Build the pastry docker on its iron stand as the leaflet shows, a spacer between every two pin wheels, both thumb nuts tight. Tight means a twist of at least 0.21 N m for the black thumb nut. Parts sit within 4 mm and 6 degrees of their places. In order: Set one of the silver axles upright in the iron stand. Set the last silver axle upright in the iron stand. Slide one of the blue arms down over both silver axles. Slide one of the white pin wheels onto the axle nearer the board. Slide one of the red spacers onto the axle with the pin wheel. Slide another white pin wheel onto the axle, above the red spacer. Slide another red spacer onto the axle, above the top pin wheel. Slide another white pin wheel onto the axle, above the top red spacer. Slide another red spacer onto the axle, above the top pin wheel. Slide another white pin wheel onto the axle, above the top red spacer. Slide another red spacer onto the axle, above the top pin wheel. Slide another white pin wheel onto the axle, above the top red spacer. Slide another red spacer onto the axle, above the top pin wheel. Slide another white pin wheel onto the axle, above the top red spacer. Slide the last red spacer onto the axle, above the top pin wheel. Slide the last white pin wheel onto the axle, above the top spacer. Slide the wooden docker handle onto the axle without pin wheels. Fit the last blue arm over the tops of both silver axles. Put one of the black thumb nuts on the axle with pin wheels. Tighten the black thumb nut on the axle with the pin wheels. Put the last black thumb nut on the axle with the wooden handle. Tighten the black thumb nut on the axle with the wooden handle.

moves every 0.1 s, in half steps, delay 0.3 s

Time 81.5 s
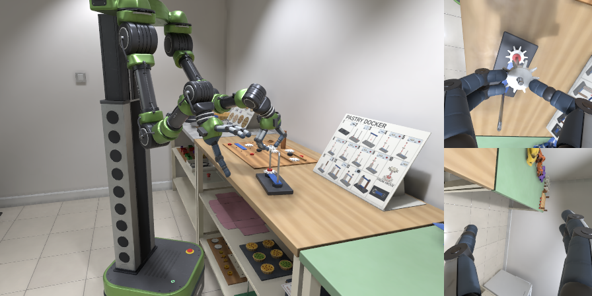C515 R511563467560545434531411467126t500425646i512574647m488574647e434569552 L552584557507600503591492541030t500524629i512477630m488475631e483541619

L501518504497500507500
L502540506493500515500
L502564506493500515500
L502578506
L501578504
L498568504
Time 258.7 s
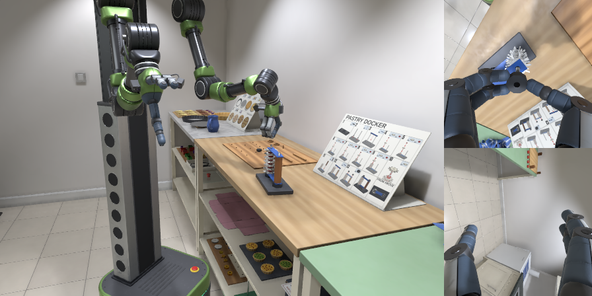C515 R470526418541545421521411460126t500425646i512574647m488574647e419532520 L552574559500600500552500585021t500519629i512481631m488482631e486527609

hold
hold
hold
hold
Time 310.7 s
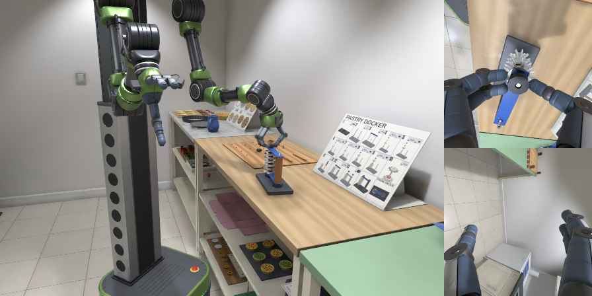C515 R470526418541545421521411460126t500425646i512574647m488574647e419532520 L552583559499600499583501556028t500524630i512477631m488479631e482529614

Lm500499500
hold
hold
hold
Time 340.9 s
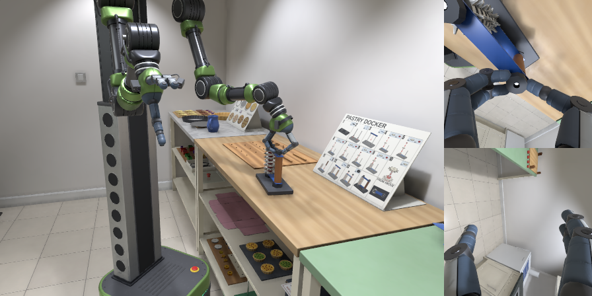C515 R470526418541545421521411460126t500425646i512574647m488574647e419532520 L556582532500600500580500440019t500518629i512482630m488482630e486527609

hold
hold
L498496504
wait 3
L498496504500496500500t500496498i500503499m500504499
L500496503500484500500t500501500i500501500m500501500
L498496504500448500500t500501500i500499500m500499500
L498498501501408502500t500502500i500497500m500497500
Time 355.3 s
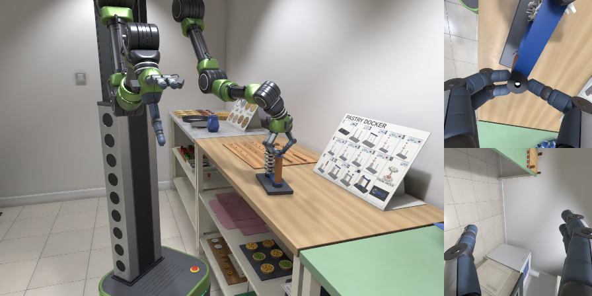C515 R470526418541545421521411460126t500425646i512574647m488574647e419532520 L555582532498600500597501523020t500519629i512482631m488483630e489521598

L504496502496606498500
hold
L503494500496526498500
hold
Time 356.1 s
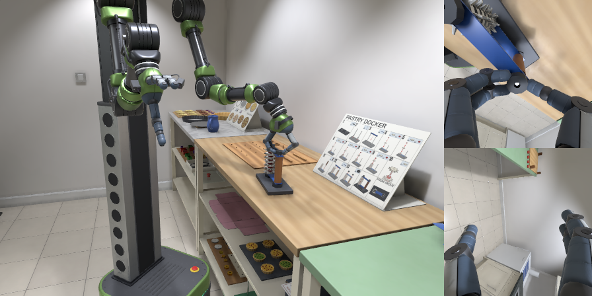C515 R470526418541545421521411460126t500425646i512574647m488574647e419532520 L556582532500600500580500440019t500519629i512482630m488483630e486527609

hold
L498496504
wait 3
L500496503500496500500t500496498i500504499m500503499
L500496503500484500500t500501500i500501500m500501500
L498498504500446500500t500501500i500499500m500499500
L497498502500406500500t500502500i500497500m500497500
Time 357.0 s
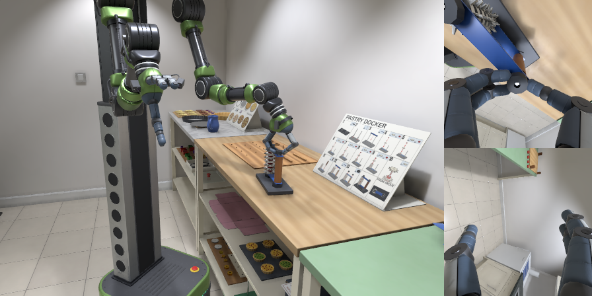C515 R470526418541545421521411460126t500425646i512574647m488574647e419532520 L556582532500600500581500441020t500520629i512482631m488483630e486527609

L498498501500374500500t500502500i500496500m500496500
L500496500502360499500
L501498502500354497500t500501499
L501496502500354497500
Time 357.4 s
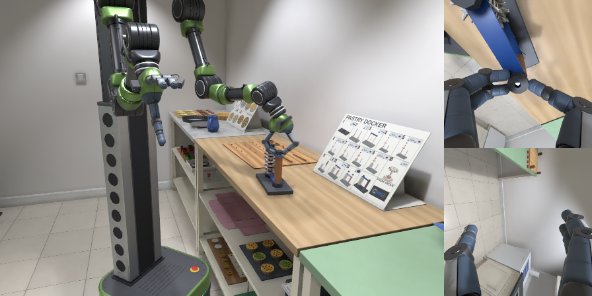C515 R470526418541545421521411460126t500425646i512574647m488574647e419532520 L555582532499600500597501476025t500522629i512479631m488481631e486525605

L501498502500352497500
L501496502502352499500
L500496503503352500500
L501496504503360500500
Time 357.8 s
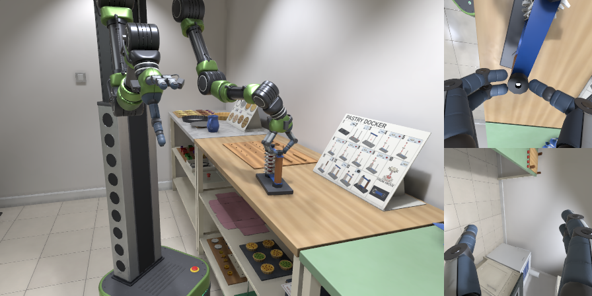C515 R470526418541545421521411460126t500425646i512574647m488574647e419532520 L556582532499600499585501552028t500523629i512477631m488479631e491519595

L499496506503398500500
L500496507503440500500
hold
hold
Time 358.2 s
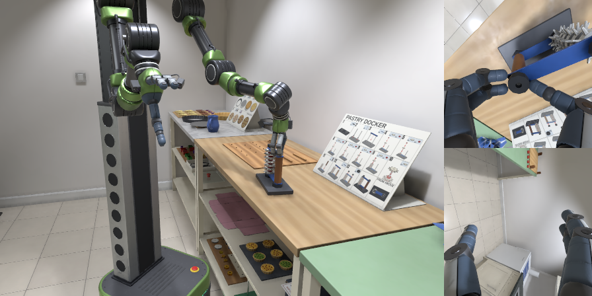C515 R470526418541545421521411460126t500425646i512574647m488574647e419532520 L556582532500600499527501596028t500524629i512477631m488479631e501506584

L498496504
Lm500499500
L498498501500526500500t500496501i500506500m500505500
L498498501500568500500
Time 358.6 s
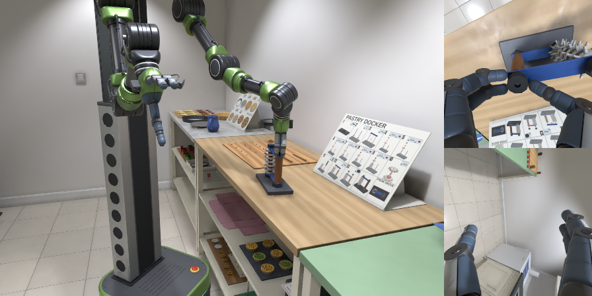C515 R470526418541545421521411460126t500425646i512574647m488574647e419532520 L556582532500600500516500599028t500523629i512477631m488479631e503504582

L497500502500610500500t500496501i500506500m500505500
L496498505500636500500t500499500i500501499m500500499
L497498507499648498500t500496498i500503498m500501499
L499498508499652498500t500493496i500505497m500504498
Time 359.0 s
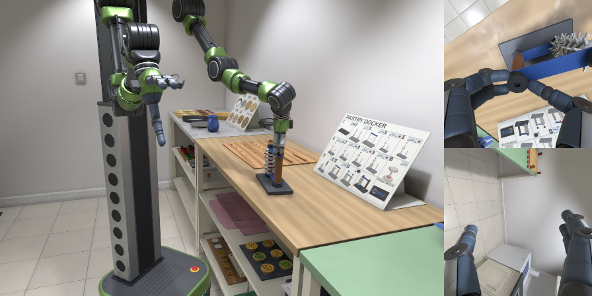C515 R470526418541545421521411460126t500425646i512574647m488574647e419532520 L556582532500600500542500591022t500521630i512481632m488483631e499509585

L500498507499652498500t500491495i500507497m500506498
L501498504500652497500t500492496i500507497
L501498504498650497500i500508497
L501498504498650497500
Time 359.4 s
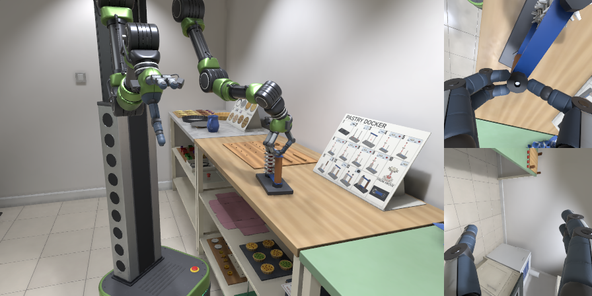C515 R470526418541545421521411460126t500425646i512574647m488574647e419532520 L555582532498600500594502533021t500520629i512481631m488483630e490520597

L502496503496626495500
L504496502496584495500
hold
hold
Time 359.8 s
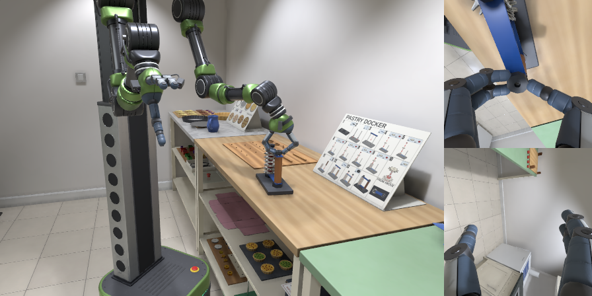C515 R470526418541545421521411460126t500425646i512574647m488574647e419532520 L555582532499600502590502456020t500520629i512482631m488483630e486526607

L501496502497504500500
hold
hold
L500498503500496500500t500494497i500506497m500504498
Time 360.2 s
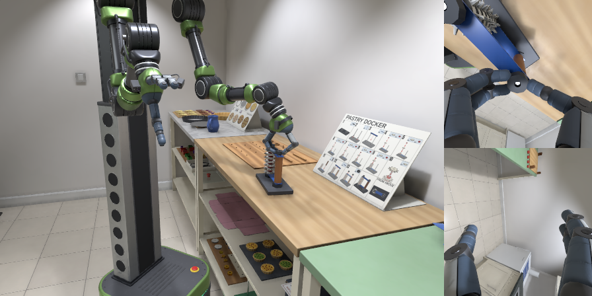C515 R470526418541545421521411460126t500425646i512574647m488574647e419532520 L556582532500600501580500440020t500520629i512482631m488483630e486527609

L498498504500484500500t500498499i500502499m500502499
L498498504500446500500t500501500i500499500m500499500
L497500502500406500500t500502500i500498500m500498500
L498498501500374500500t500503500i500497500m500496500
L500498500499360498500i500497500
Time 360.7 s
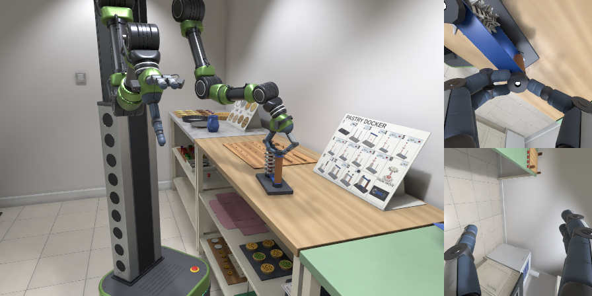C515 R470526418541545421521411460126t500425646i512574647m488574647e419532520 L556582532499600500585501447022t500521629i512481631m488483631e486527608

L501498502500354497500
L501498502500354497500
L501496502502352499500
L501496502502352499500
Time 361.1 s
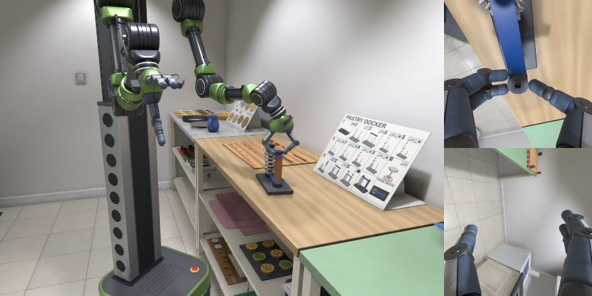C515 R470526418541545421521411460126t500425646i512574647m488574647e419532520 L555582532498600500600502505028t500524629i512478631m488479631e488523600

L501496502502352499500
L501496504503360500500t500499500m500499500
L499496506503398500500
L500494507503442500500m500499500
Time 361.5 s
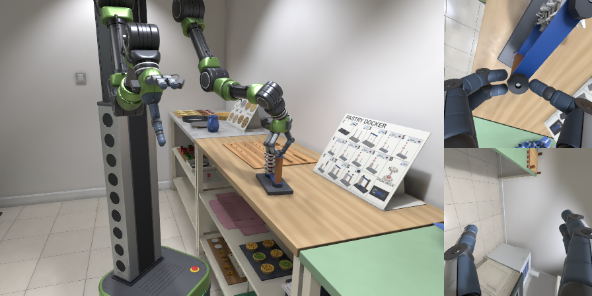C515 R470526418541545421521411460126t500425646i512574647m488574647e419532520 L556582532500600499558501581029t500524629i512477631m488479631e496513588

hold
hold
L498498504500498500500
L498498504
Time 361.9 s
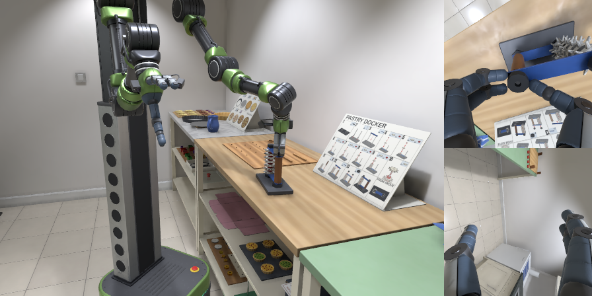C515 R470526418541545421521411460126t500425646i512574647m488574647e419532520 L556582532500600500519500598028t500523629i512477631m488478631e502504582

Lt500501500i500500499
hold
L500498503500524500500t500495500i500506500m500505500
L498498501500568500500t500495500i500505500
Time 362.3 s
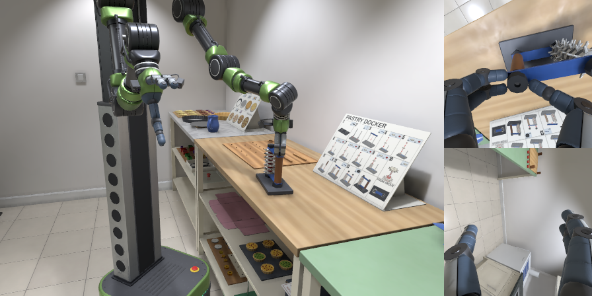C515 R470526418541545421521411460126t500425646i512574647m488574647e419532520 L556582532500600500517500599029t500524629i512478631m488478631e503504582

L497498502500610500500t500495500i500505500m500505500
L496498505500636500500t500499499i500501499m500501499
L497498507500646500500t500495497i500503498m500503498
L497498507499650498500t500492495i500506497m500505497
L499498506499652498500t500491495m500506497
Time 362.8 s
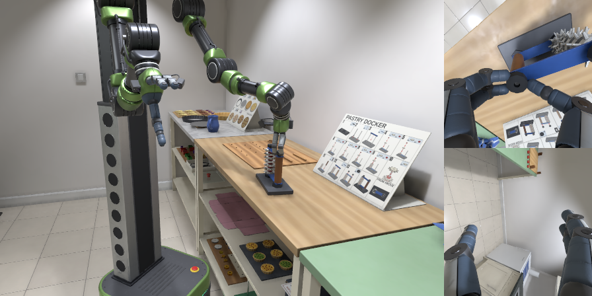C515 R470526418541545421521411460126t500425646i512574647m488574647e419532520 L556582532499600500558501581022t500521630i512481631m488481631e496512588

L501498504498652497500t500492496i500507497
L501498504498652497500
L501496504498650497500
L502496503496626495500
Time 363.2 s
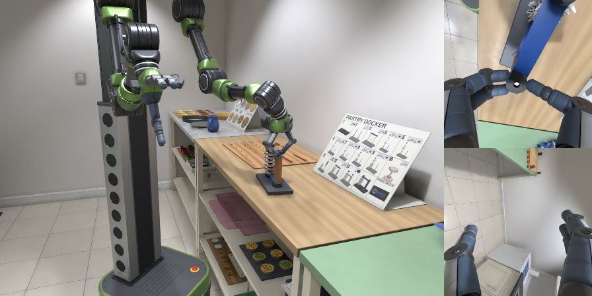C515 R470526418541545421521411460126t500425646i512574647m488574647e419532520 L555582532498600500599502513021t500519628i512481631m488481630e488522600

L504496502496582495500
hold
hold
L501496502497504500500
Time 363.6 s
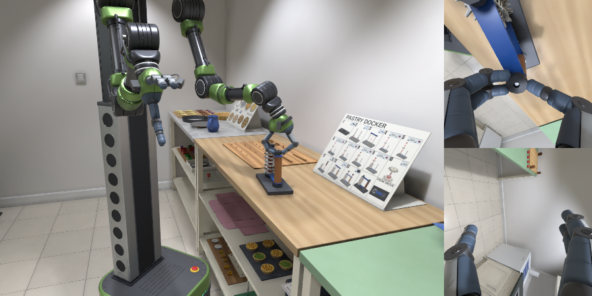C515 R470526418541545421521411460126t500425646i512574647m488574647e419532520 L555582532499600501586502450021t500519628i512481631m488481630e486527608

hold
hold
L498498501500496500500t500494498i500505498m500505498
L498498501500484500500t500498499i500502499m500502499
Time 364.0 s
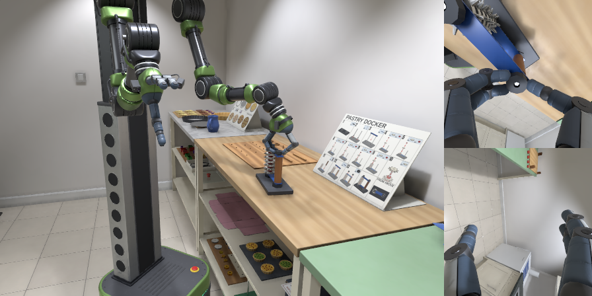C515 R470526418541545421521411460126t500425646i512574647m488574647e419532520 L556582532500600500580500441021t500520629i512481631m488481630e486527609

L497498502500448500500t500501500i500499500m500499500
L498498504500408500500t500502500i500498500m500498500
L498498504500376500500t500502500i500497500m500497500
L501498502499360498500
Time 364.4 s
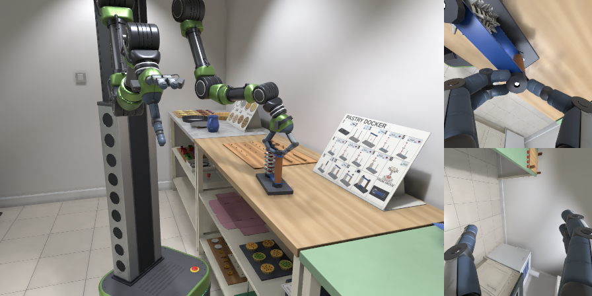C515 R470526418541545421521411460126t500425646i512574647m488574647e419532520 L556582532500600500585500447023t500521629i512481631m488481630e486527608

L501498502500354497500
L502498499500352497500
L501496502502352499500
L501496502502352499500
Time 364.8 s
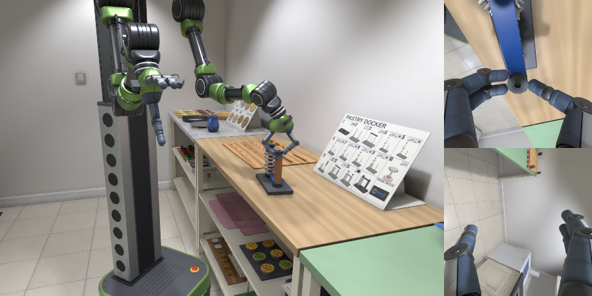C515 R470526418541545421521411460126t500425646i512574647m488574647e419532520 L555582532499600500600501504027t500523629i512479631m488478630e488523600

L500496503502352499500
L499496506503360500500
L499496506503398500500
L500494507503440500500t500500499
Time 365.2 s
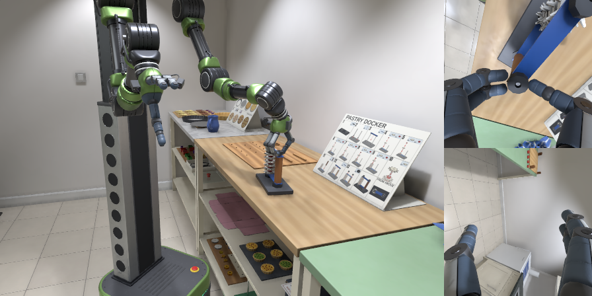C515 R470526418541545421521411460126t500425646i512574647m488574647e419532520 L556583532500600499566501575028t500523629i512478631m488478631e496513588

L499496506
hold
hold
Lt500500501i500499500
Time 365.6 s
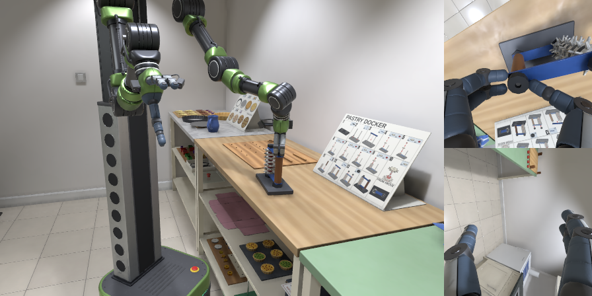C515 R470526418541545421521411460126t500425646i512574647m488574647e419532520 L556582532501600500518500598028t500523629i512478631m488478631e502504582

L500498503500526500500t500496501i500505500m500505500
L500498503500568500500
L498500504500610500500t500495500i500505500m500505500
L496498505500636500500t500499500i500501500m500501500
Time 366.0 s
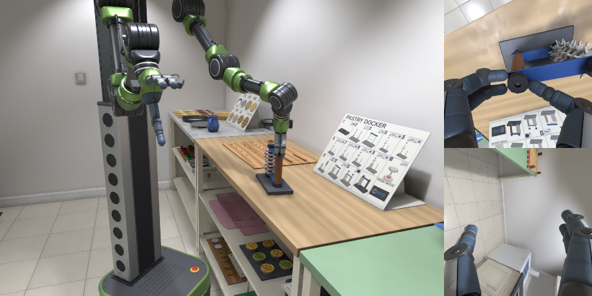C515 R470526418541545421521411460126t500425646i512574647m488574647e419532520 L556582532500600500517500599028t500523629i512478631m488478631e502504582

L497498507500648500500t500497498i500502499m500502499
L497498507499650498500t500494496i500504497m500505497
L499498506500652497500t500491495i500506496m500507496
L501498504498652497500t500492496i500506497m500507497
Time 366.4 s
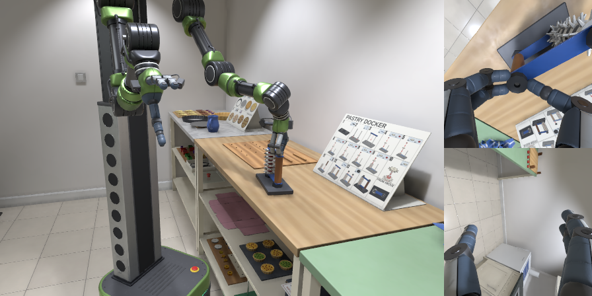C515 R470526418541545421521411460126t500425646i512574647m488574647e419532520 L556582532499600499566501575022t500520630i512482631m488481631e494515591

L501498504498652497500
L501498504498650497500
L502496503496626495500
L504496502496582495500
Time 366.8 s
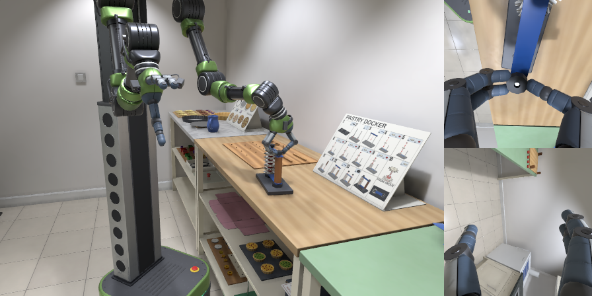C515 R470526418541545421521411460126t500425646i512574647m488574647e419532520 L555582532498600501600502493020t500519629i512482630m488481630e487524603

hold
Lt500494498i500505498
Lt500495498i500504498m500505498
hold
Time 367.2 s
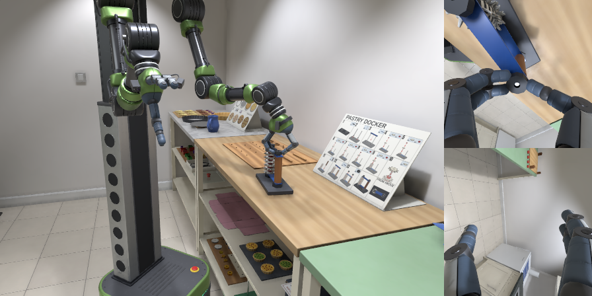C515 R470526418541545421521411460126t500425646i512574647m488574647e419532520 L556582532500600501582501443021t500519629i512482630m488481631e486527609

Lt500496498i500503498m500504498
L500498503498496501500t500499499i500501499m500501499
L498498504498484501500t500501500i500499500m500499500
L498498504500448500500t500502500i500498500m500498500
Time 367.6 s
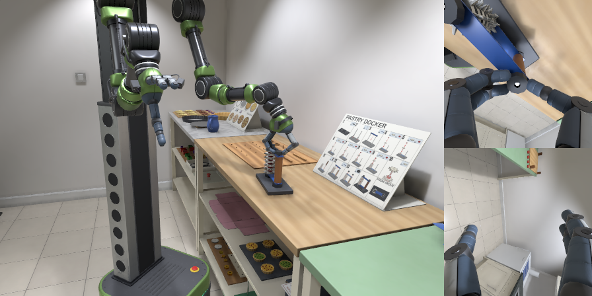C515 R470526418541545421521411460126t500425646i512574647m488574647e419532520 L556582532500600500580500441021t500520629i512482630m488481631e486527609

L497500502500408500500t500503500i500497500m500497500
L498500501500376500500
L500498500500360500500i500498500
L501498502500354497500
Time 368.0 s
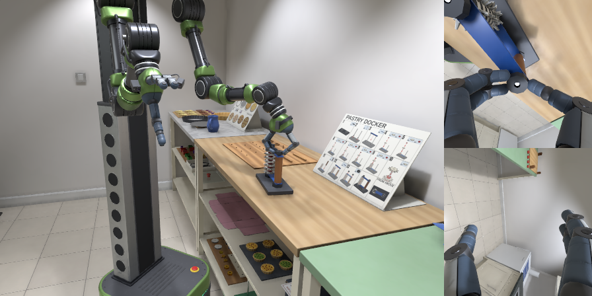C515 R470526418541545421521411460126t500425646i512574647m488574647e419532520 L556582532499600500594501467026t500523629i512479630m488478631e486526607

L501496502500352497500i500499500
L501496502503352498500
L501496502502352499500
L501496502503352500500
